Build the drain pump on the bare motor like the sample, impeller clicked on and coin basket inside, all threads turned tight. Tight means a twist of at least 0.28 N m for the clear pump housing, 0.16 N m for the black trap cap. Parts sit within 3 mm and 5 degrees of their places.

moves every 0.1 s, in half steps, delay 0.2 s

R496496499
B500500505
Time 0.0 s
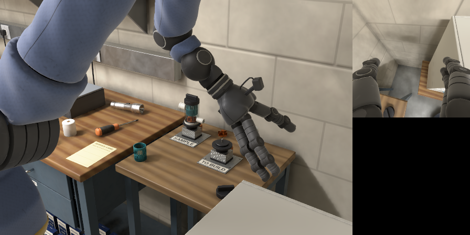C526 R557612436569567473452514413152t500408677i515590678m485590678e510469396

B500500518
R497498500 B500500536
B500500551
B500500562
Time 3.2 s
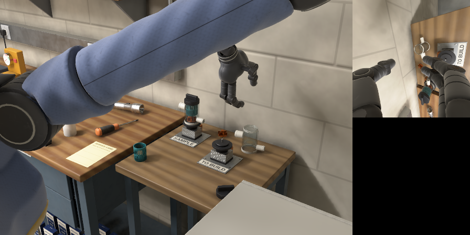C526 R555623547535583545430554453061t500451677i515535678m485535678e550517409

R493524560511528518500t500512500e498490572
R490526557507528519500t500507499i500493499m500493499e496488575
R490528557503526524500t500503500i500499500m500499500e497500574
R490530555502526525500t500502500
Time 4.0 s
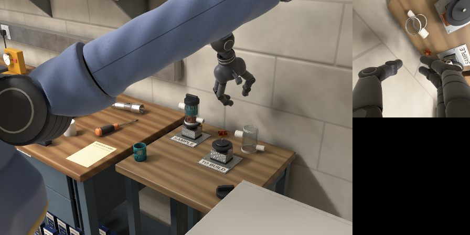C526 R552636571524589538405530490041t500467677i515531678m485531678e548516440

R485542542493524526500
R483548538492524525500
R485554532492524525500
R487554528490522523500
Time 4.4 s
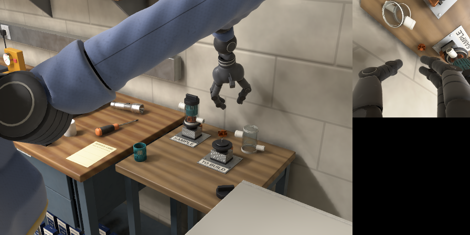C526 R549647581513594530401511507042t500467677i515531678m485531678e545517456

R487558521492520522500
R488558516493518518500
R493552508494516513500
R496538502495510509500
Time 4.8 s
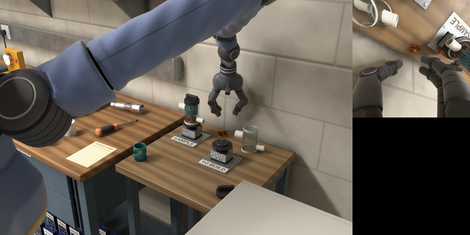C526 R547658586503597523402498520042t500467677i515532678m485531678e544522466

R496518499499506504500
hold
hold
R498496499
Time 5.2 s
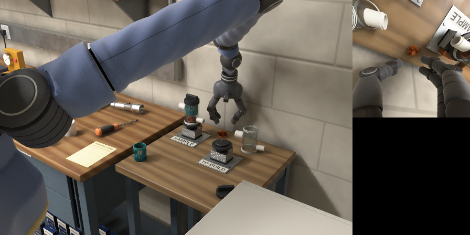C526 R546665586499598520404493527042t500467677i515532678m485531678e544527471

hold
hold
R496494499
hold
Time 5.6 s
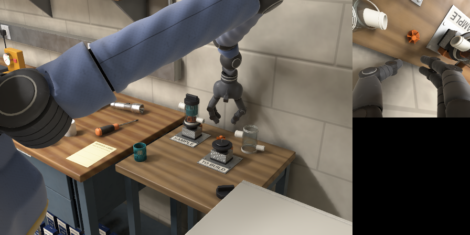C526 R547665587499598521404493527042t500467677i515532678m485531678e544528471

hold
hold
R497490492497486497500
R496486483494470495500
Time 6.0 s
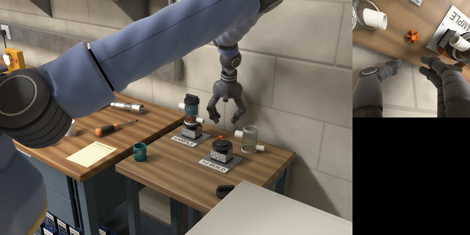C526 R546665587499598521404493527042t500467677i515532678m485531678e544527471

R494484476491452492500
R494488471488440490500
R491494471486432488500
R489504472487432491500
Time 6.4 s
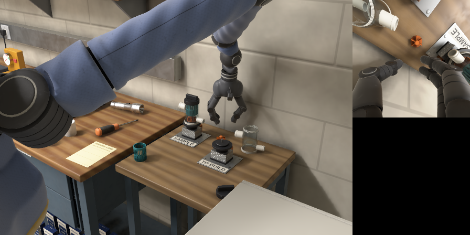C526 R546663583498599516400498502042t500467677i515532678m485531678e542524472

R485514474485432493500
R485522474485434495500
R486522480490444497500
R486518485491458498500
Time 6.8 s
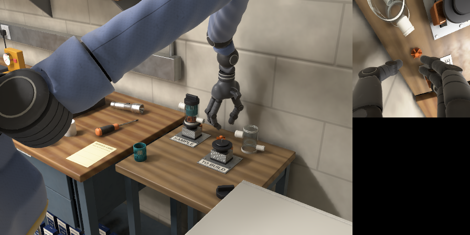C526 R544665577500600505411502454042t500467677i515532678m485532678e535516479

R491508492496478499500
R495502496
R498498496
hold
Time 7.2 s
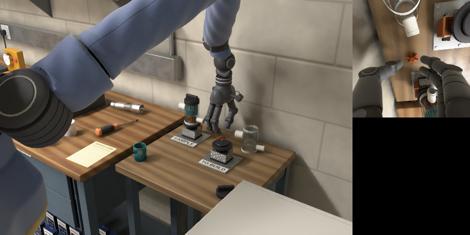C526 R542669575500600500426500433042t500467677i515532678m485532678e530514486

hold
hold
R496496499
hold
hold
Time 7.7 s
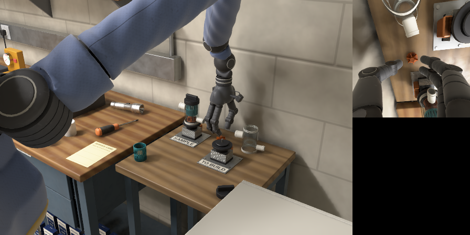C526 R542669575500600500425500433042t500467677i515532678m485532678e530514486

hold
R494504500
R490516505
R490530505
R492536503t500504500i500496500m500496500
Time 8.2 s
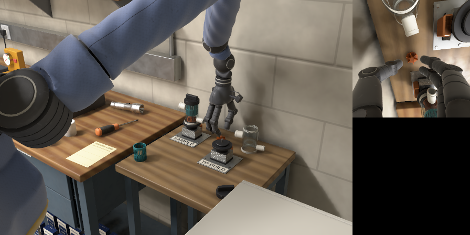C526 R541670575500600500425500433042t500467677i515532678m485532678e530514486

R494532500t500505500i500495500m500495500
R497522500t500505500i500495500m500495500
R498508499t500505500i500495500m500495500
R497500497t500505500i500495500m500495500
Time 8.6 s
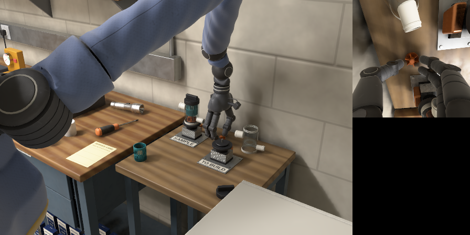C526 R540677576500600500425500433034t500471676i515528678m485528678e530519490

Rt500505500i500495500m500495500
Rt500505500i500495500m500495500
Rt500505500i500495500m500495500
Rt500505500i500495500m500495500
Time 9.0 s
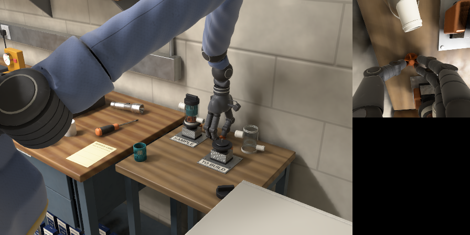C526 R540678576500600500425500433022t500477677i515522678m485521678e531520490

Rt500499500i500499500m500495500
Rt500499499i500500499m500495500
Rm500495500
Rt500501500i500498500m500500499
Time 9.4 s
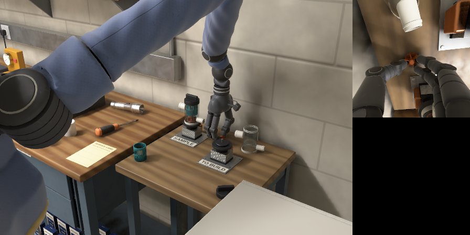C526 R540678576500600500425500433019t500477677i515522679m485516678e531520490

Rt500505499i500496499m500499499
Rt500508498i500494499m500497499
R498494499t500509497i500493498m500495498
R497482497
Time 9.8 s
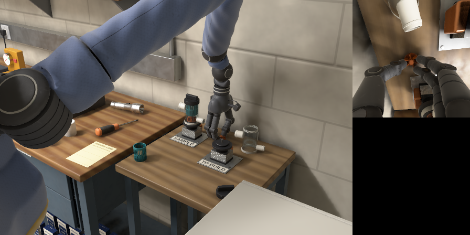C526 R540678576500600500425500433017t500478677i515521678m485515678e531520490

R497464495i500492497m500494498
R496436483498504499500
R496416470498508499500
R493410447500510500500
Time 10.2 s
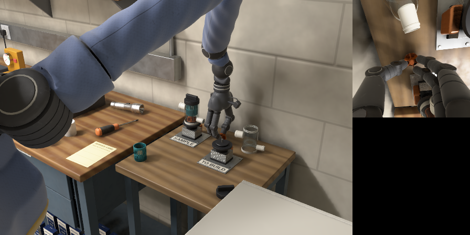C526 R540674575500600500425500434016t500480676i515521679m485515678e530518488

R493416425500512500500
R490430407500512500500
R490444399497514500500
R488466400497512500500
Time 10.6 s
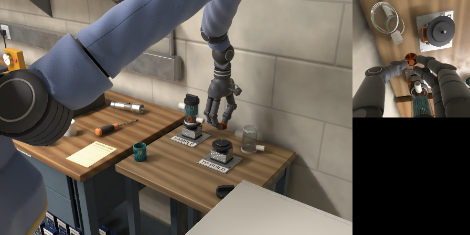C526 R539655561500600501420501440015t500480676i515521678m485515678e533505468

R489484409497510500500
R492504433497506500500
R494516461497504500500
R496514483
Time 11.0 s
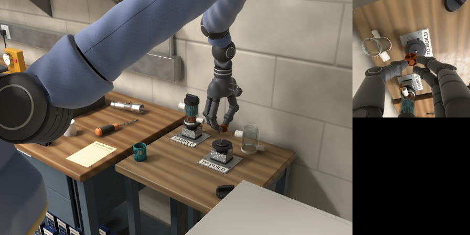C526 R537651544500600501416500446015t500480676i515521678m485515678e537502453

R497506495
hold
hold
hold
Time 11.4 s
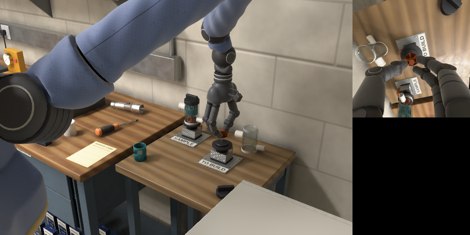C526 R537654541500600500415500447015t500480676i515521678m485515678e539504450

hold
R498500499
R497502497
R497506497
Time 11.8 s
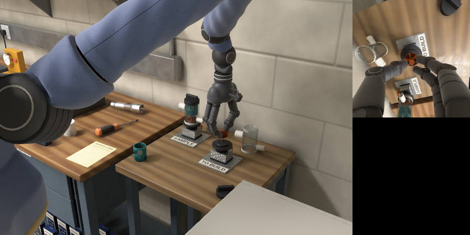C526 R537654541500600500415500447015t500480676i515521678m485515678e539504450

R497506497
R496508499503500500500
R496506499
R498508499
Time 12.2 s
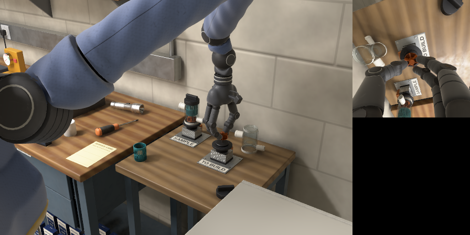C526 R537656541500600500415500447015t500480676i515521678m485515678e539504451

R498506499
R498506499
R497506497
R497508497
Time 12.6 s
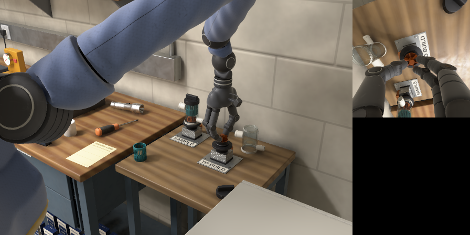C526 R537658541500600501415500447015t500480676i515521678m485515678e540506451

R497508497
R497506497
hold
hold
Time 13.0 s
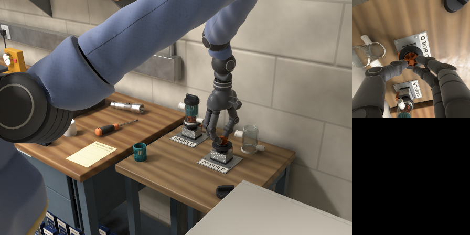C526 R537660541500600501415500447015t500479676i515521678m485514678e540507452

R498498499t500504499i500496499m500498499
R498496499t500501500i500501500m500501500
R498488499t500499500i500502500m500502500
R497480497t500497500i500503500m500503500
R492472493t500496500i500504500m500503500
R491470489i500503500
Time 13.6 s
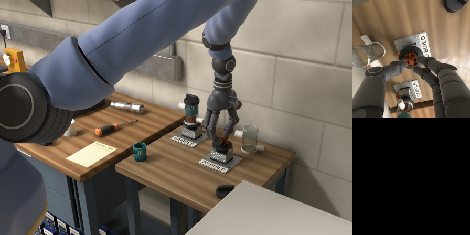C526 R537660541500600501415500447017t500479677i515522678m485516678e540507451

R486472483i500501500
R481480476t500501500i500499500m500505500
R483490477t500501500
R487498484
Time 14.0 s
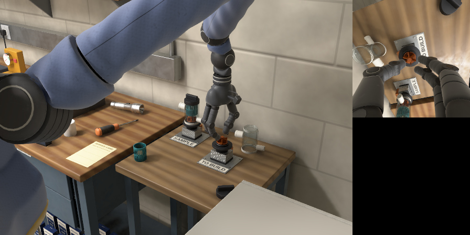C526 R535654538500600501415500447024t500475677i515525678m485519678e540504446

R492504491t500499500
R495508496
R496512499
R496514499
